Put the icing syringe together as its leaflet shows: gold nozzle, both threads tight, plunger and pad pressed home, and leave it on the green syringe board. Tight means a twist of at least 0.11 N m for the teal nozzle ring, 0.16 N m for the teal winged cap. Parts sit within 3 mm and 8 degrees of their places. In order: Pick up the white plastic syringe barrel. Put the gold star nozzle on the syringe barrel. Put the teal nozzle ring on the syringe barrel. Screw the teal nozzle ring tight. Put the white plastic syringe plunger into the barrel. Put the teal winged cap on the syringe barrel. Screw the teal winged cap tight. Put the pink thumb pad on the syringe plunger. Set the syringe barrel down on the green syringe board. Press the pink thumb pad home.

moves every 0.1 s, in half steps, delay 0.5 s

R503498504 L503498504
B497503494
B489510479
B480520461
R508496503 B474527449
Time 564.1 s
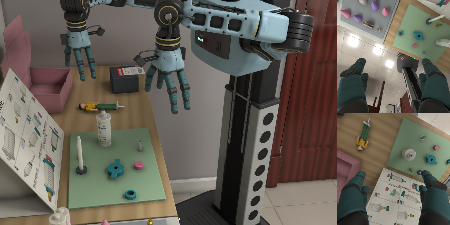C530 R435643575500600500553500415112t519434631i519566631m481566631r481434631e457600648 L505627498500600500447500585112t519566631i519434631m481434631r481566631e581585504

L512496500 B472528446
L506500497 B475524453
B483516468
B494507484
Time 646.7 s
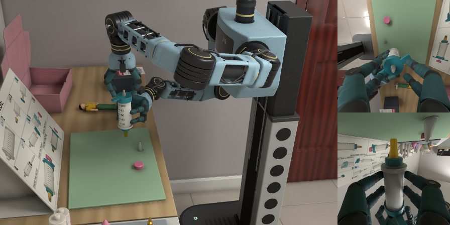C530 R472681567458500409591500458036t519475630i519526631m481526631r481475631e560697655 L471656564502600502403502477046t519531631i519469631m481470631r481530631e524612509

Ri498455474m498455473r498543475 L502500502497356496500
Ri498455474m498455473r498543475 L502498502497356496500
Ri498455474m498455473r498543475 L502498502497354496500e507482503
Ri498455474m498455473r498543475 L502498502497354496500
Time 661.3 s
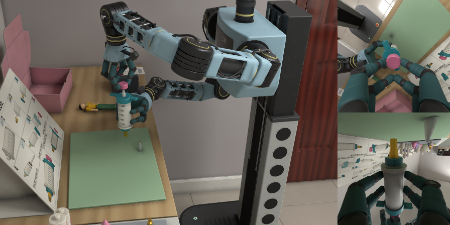C530 R472681567458500409591500458036t519474630i519526631m481526631r481475631e560696655 L467650566502600502431502427023t519519630i519480631m481495626r481506626e522607514

Ri498456475m498455473r498544474 L502500502500502500500
Ri498456475m498455473r498544474
Ri498456475m498455473r498544474
Ri498456475m498455473r498544474
Ri498456475m498455473r498544474
Ri498456475m498455473r498544474
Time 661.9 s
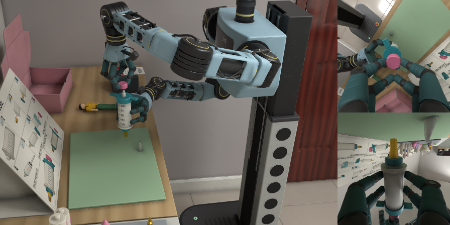C530 R472681567458500409591500458036t519474630i519526631m481526631r481475631e560696655 L467650566501600502431502428023t519519630i519480631m481495626r481506626e522607514

Ri498456475m498455473r498544474
Ri498456475m498455473r498544474
Ri498456475m498455473r498544474 L503498506502500500500
Ri498456475m498455473r498544474 L505498509502500498500
Ri498456475m498455473r498544474 L505502509
Ri498456475m498455473r498544474 L503504506
Ri498456475m498455473r498544474 L503510504
Ri498456475m498455473r498544474 L502512502
Ri498456475m498455473r498544474 L502516502
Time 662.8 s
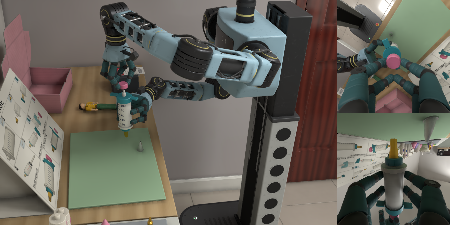C530 R472681567458500409591500458036t519474630i519526631m481526631r481475631e560696655 L467650566501600502431503428023t519519630i519480631m481495626r481506626e522607514

Ri498456475m498455473r498544474 L502516502
Ri498456475m498455473r498544474 L502514502
Ri498456475m498455473r498544474 L502512502
Ri498456475m498455473r498544474 L502508502
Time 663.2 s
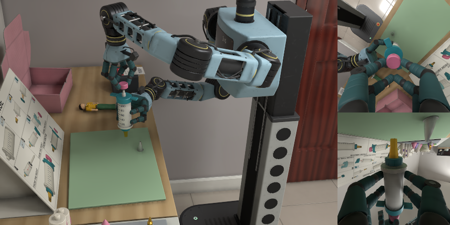C530 R472681567458500409591500458036t519474630i519526631m481526631r481475631e560696655 L467651567502600503431504428023t519519630i519480631m481495626r481506626e521608514

Ri498456475m498455473r498544474 L502506502
Ri498456475m498455473r498544474
Ri498456475m498455473r498544474
Ri498456475m498455473r498544474
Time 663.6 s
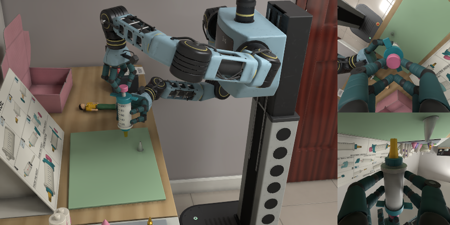C530 R472681567458500409591500458036t519474630i519526631m481526631r481475631e560696655 L467654567502600503431504428023t519519630i519480631m481495626r481506626e521609514

Ri498456475m498455473r498544474
Ri498456475m498455473r498544474
Ri498456475m498455473r498544474 Lt500484495i500526489
Ri498456475m498455473r498544474 Lt500492498i500513496m500505498r500495498
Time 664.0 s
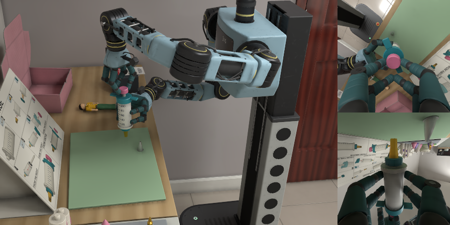C530 R472681567458500409591500458036t519474630i519526631m481526631r481475631e560696655 L467655567502600503431504428023t519519630i519480631m481495626r481506626e521610514

Ri498456475m498455473r498544474 Lt500501500i500499500m500499500r500501500
Ri498456475m498455473r498544474 Lt500502500i500497500m500498500r500502500
Ri498456475m498455473r498544474 Lt500504500i500496500m500496500r500504500
Ri498456475m498455473r498544474 L502492502t500507500i500493500m500486502r500512502
Ri498456475m498455473r498544474 L504480501t500507500m500484503r500514503
Ri498456475m498455473r498544474 L504470501t500503500i500498500m500485503r500514503
Ri498456475m498455473r498544474 L502468502m500490502
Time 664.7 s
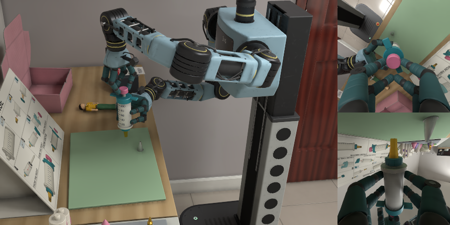C530 R472681567458500409591500458036t519474630i519526631m481526631r481475631e560696655 L467655567502600503431504428027t519521631i519478631m481493627r481508627e521610514

Ri498456475m498455473r498544474 L495474495m500494502r500506502
Ri498456475m498455473r498544474 L486484486
Ri498456475m498455473r498544474 L479492477
Ri498456475m498455473r498544474 L476498475m500499500r500501500
Ri498456475m498455473r498544474 L483504480r500501500
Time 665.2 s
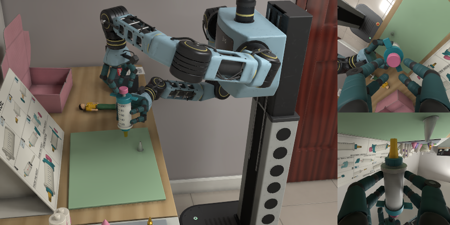C530 R472681567458500409591500458036t519474630i519526631m481526631r481475631e560696655 L467653567502600503431504428040t519528631i519472631m481479629r481520629e521609514

Ri498456475m498455473r498544474 L490508489e502498500
Ri498456475m498455473r498544474 L497514496
Ri498456475m498455473r498544474 L502518502
Ri498456475m498455473r498544474 L504520501
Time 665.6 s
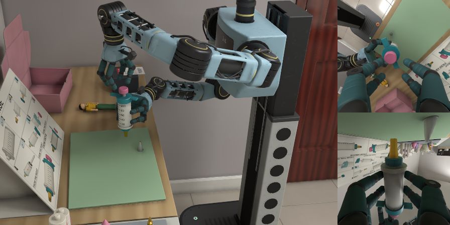C530 R472681567458500409591500458036t519474630i519526631m481526631r481475631e560696655 L465650565502600503431504428038t519527631i519473631m481474631r481526631e521608514

Ri498456475m498455473r498544474 L502522502
R502496502500500500500i498456475m498455473r498544474 L502524502
Ri498456475m498456473r498544474 L502524502
Ri498456475m498456473r498544474 L502522502i500498502
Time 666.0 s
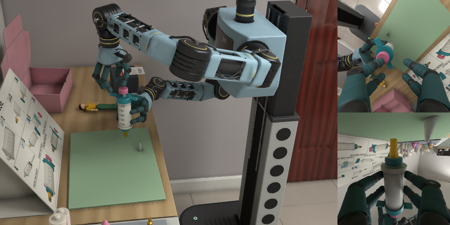C530 R472681567458500409591500458036t519474630i519526631m481526631r481475631e560696655 L463651563502600503431504428038t519527631i519473631m481473631r481527631e521608514

Rt499530486m500456475r500543475
L502516502i500497503
hold
Li500496503
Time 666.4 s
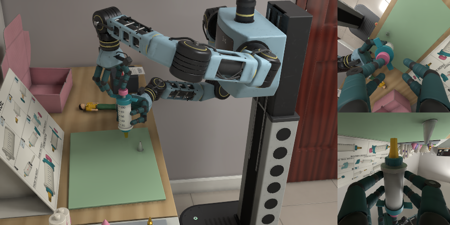C530 R472682567458501409591500458036t519474630i519526631m481526631r481475631e560697655 L463653563503600503431504428037t519527631i519474630m481473631r481527631e521609514

R500488502 Li500495504
L502514502
L502506502i500494504
L502496502
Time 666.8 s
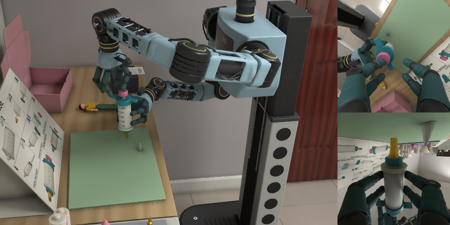C530 R472682567458501409591500458036t519475630i519527631m481526631r481475631e560697655 L463654563504600504431505428036t519527631i519475629m481473631r481527631e521610514

L502486500i500494504
L504480501i500494503
L509482507
L514486514
L521490523i500500499
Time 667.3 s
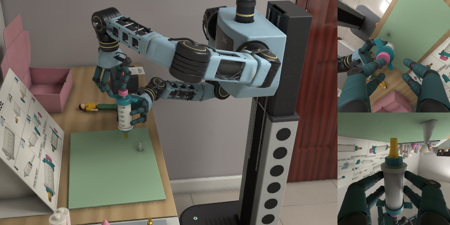C530 R472681567458501409591500458036t519475630i519526631m481526631r481475631e560697655 L463653563504600504431505428037t519527631i519474631m481473631r481527631e520609514

L526494529i500503498
L524502525i500504498
L516510516
L509520509
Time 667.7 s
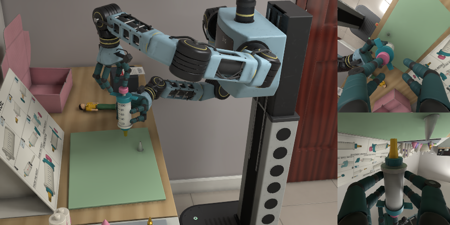C530 R472680567458500409591500458036t518475630i519526631m481526631r481475631e560696655 L463650563503600503431504428042t519527631i519469634m481473631r481527631e521608515

L505526503i500501499
L504524501e501504496
L504518501
hold
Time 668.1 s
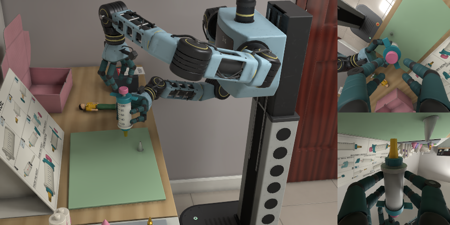C530 R472681567458500409591500458036t518475630i519526631m481526631r481475631e560697655 L467650567502600503431503428039t519527631i519472632m481473631r481527631e521608514

L503504504
hold
hold
hold
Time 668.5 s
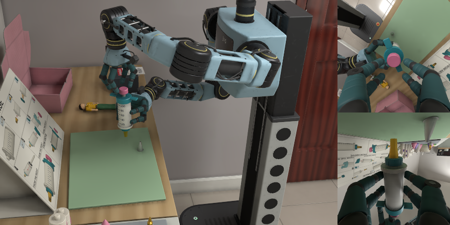C530 R472681567458500409591500458036t518475630i519526631m481526631r481475631e560696655 L467654567502600503431504428038t519527631i519473631m481473631r481527631e521609514

hold
hold
hold
hold
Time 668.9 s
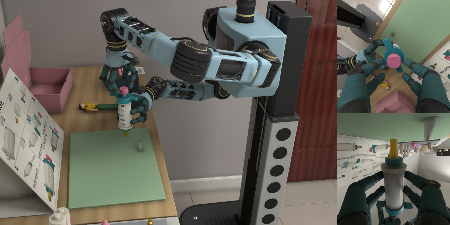C530 R472681567458500409591500458036t518475630i519526631m481526631r481475631e560696655 L468655568502600503431504428038t519527631i519473631m481473631r481527631e521609514

L502500500t500489500i500511500m500512500r500488500
L502502500500502500500
Lt500488500i500512500m500512500r500488500
Lt500498499i500505498m500503498r500496498
Lt500492496i500515494m500510495r500490495
Lt500486493i500525488m500517490r500482490
L502498502t500484493i500525489m500517491r500483491
L502494502t500482493i500527488m500514493r500486493
Lm500511496
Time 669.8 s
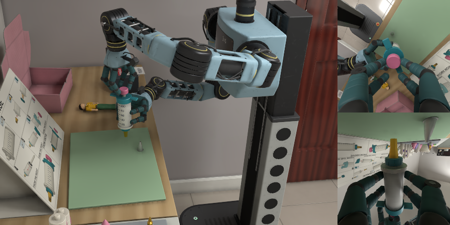C530 R472681567458501409591500458036t518475630i519526631m481526631r481475631e560696655 L467655567502600503430504429025t519520632i519478632m481485631r481515631e521609514

L502492502
Lt500483494r500489495
hold
L502496502500502500500
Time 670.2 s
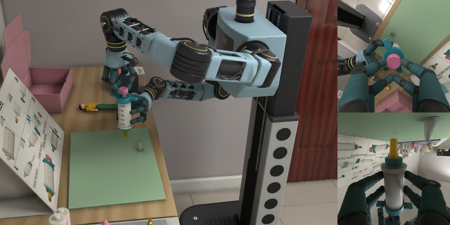C530 R472681567458500409591500458036t518475630i519526631m481526631r481475631e560696655 L468655568503600503430504429023t519520630i519480631m481494625r481506626e521609514

hold
hold
hold
Lt500491497i500514495m500506497r500494497
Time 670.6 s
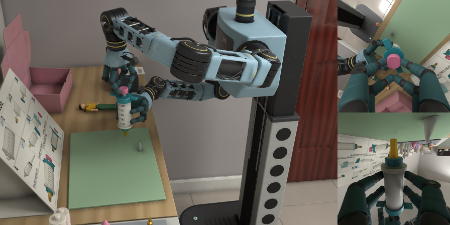C530 R472681567458500409591500458036t518475630i519526631m481526631r481475631e560696655 L468655568502600503430504429023t519520630i519480631m481494626r481506626e521609514

Lt499500500i500501500m500501500r500501500
Lt500502500i500498500m500498500r500502500
L502492500t500504500i500496500m500496500r500504500
L502470498t500509500i500491500m500485502r500514502
L509448491t500510500i500491500m500482503r500517503
L533448459t500504500i500496500m500484503r500516503
L555464432m500489502r500511502
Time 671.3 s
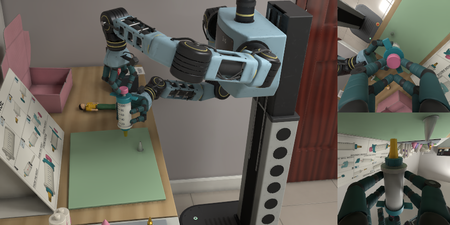C530 R472681567458500409591500458036t518475630i519526631m481526631r481475631e560696655 L468655568502600503429504429026t518521631i519479631m481494627r481507627e521609514

Re478504527 L553484434
Re457508556 Lm500496501
Re440506575 Lr500502501
Re435502580
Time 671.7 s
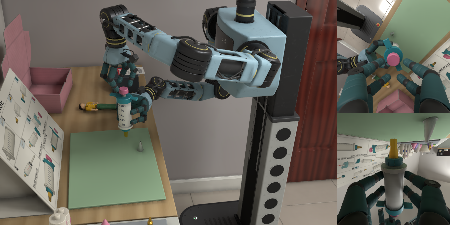C530 R472681567458501409591500458036t518475630i519526631m481526631r481475631e560696655 L468651567503600503429504429041t518529631i519472631m481483629r481517629e521608514

R501498506502500498500e448498560 L512500488e514496488
R503500504507504489500e484500514 L543504447e548506453
R502500502513510478500 L569506414e575514431
R500504502524516466500 L575508405
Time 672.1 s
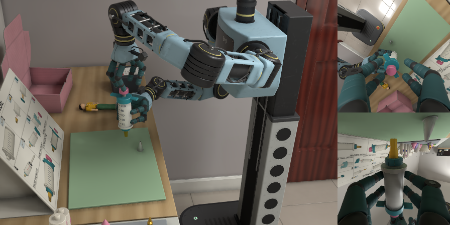C530 R472681566458501409591500458036t518475630i519526631m481526631r481475631e557697659 L475646557502600504429504429042t518529631i519471631m481472631r481528630e528608505

R497506505530520457500e537494408 L562506423
R493508509536522453500e497492434 L536504457
R496496501531518459500e395490529
R498496502526514466500e302464617
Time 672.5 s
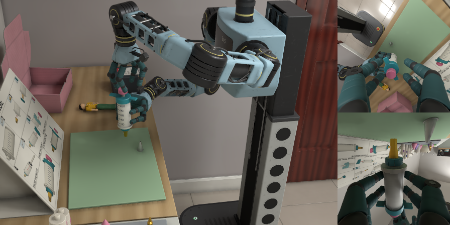C530 R472681567457504410590498457036t518475630i519526631m481526631r481475631e551697667 L478647553502600503429504429042t518529631i519471631m481471631r481529631e535608499

R490508516522514473500e272432645
R487516524521514475500e334434594
R487514522521514477500e405452530
R493508511528512472500
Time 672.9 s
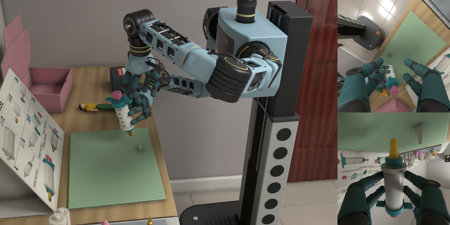C530 R472682567452525416585487448036t518475630i519526631m481526631r481475631e555697656 L487648541502600504429504429042t518529631i519471631m481471631r481529631e543611492

R495506507535514465500
R493508507542514458500e432456435
R493506507546514455500e418436437
R491506507550514457500e409418442
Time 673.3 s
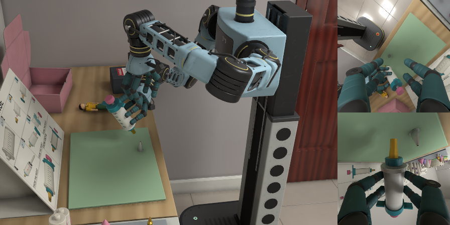C530 R470683568451545425577481439036t518475630i519526631m481526631r481475631e525690674 L487648541503600503429504429042t518529631i519471631m481471631r481529631e544611492

R493506507550512457500e413406442
R493508507553510458500e425400440
R493508507553510458500e442402433
R493508507551506459500e456406429
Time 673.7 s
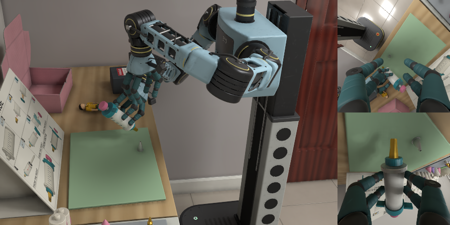C530 R469686570456566439567479429036t518475630i519526631m481526631r481475631e515685668 L488648540502600503429504429042t518529631i519471631m481471631r481529631e544611492

R493508505547504461500e472414427
R493518507534502471500
R495530509522502483500
R497546508
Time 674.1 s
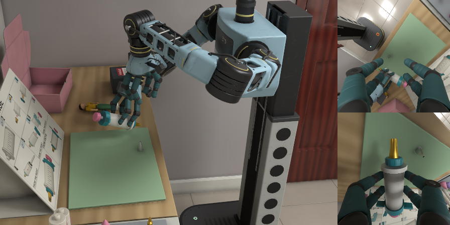C530 R468688571472589464557486419036t518475630i519526631m481526631r481475631e501671658 L487648541503600503429504429042t518529631i519471631m481471631r481529631e544611492

R499554506
R501546504
R501532504
R502520502
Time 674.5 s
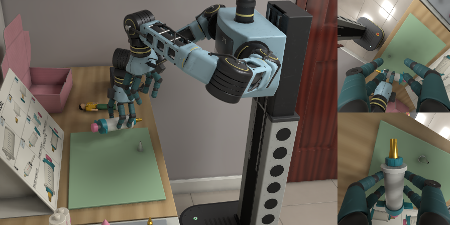C530 R466692572494600493553497415036t518475630i519526631m481526631r481475631e496656646 L487648540503600503429504429042t518529631i519471631m481471631r481529631e544611492

R502512502
Rt501529487i499456475m499456475r499543475
Ri499456475m499456475r499543475
Ri499456475m499456475r499543475
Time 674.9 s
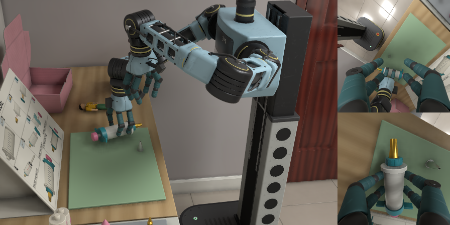C530 R466699573496600496552499415036t518475630i519526631m481526631r481475631e497658645 L488648541503600503429504429042t518529631i519471631m481471631r481529631e544611492

Ri499456475m499456475r499543475
Ri499456475m499456475r499543475
hold
R502498502
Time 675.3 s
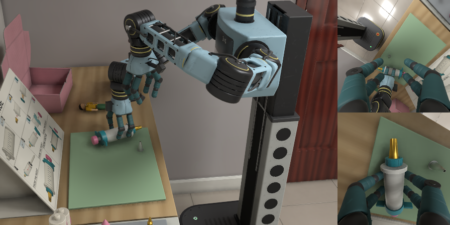C530 R466701573496600496552499415036t519475630i519526631m481526631r481475631e497659646 L488648541502600503429504429042t518529631i519471631m481471631r481529631e544611492

hold
hold
hold
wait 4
R503502504t500524490i499463482m499463482r499536482
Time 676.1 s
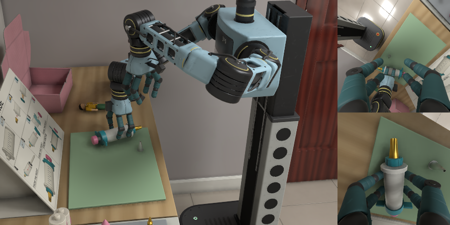C530 R466701573496600496552499415036t519475630i519526631m481526631r481475631e497659645 L487648541503600503429504429042t518529631i519471631m481471631r481529631e544611492

R503506504500502500500t500510498i500484496m500485496r500515496
Rt500499500i500501500m500501500r500499500
Rt500497500i500503500m500503500r500497500
R501494504t500495500i500504500m500504500r500495500
R500480502t500488501i500511500m500511500r500487500
R500458502500498500500
R502444502i500507500m500507500r500492500
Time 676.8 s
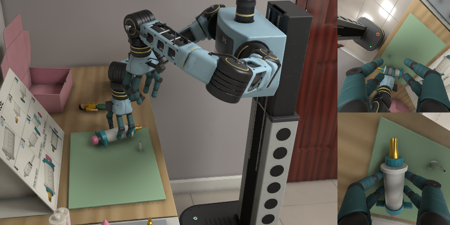C530 R466701573496600496552499415038t519474630i519528631m481528631r481474631e497659645 L488648541503600503429504429042t518529631i519471631m481471631r481529631e544611492

R502422502e483458496
R502408502e476438499
R502410502e474430502
R503424504e478434503
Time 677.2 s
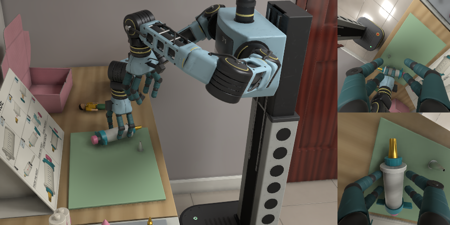C530 R466700573496600496552499414053t519465631i519534631m481534631r481466631e497658646 L487648541503600503429504429042t518529631i519471631m481471631r481529631e544611492

R503452504
hold
hold
hold
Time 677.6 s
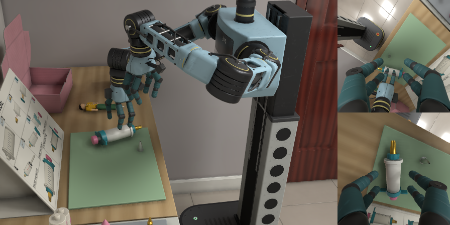C530 R466687573496600496552499415062t519461631i519539631m481539631r481461631e494653645 L488648540503600503429504429042t518529631i519471631m481471631r481529631e544611492

hold
hold
hold
R501498504
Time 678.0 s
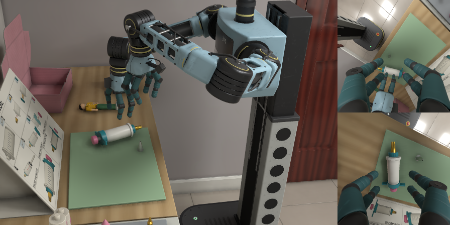C530 R466680573496600496552499415062t519461631i519539631m481539631r481461631e491644646 L488648541503600503429504429042t518529631i519471631m481471631r481529631e544611492

hold
hold
hold
hold
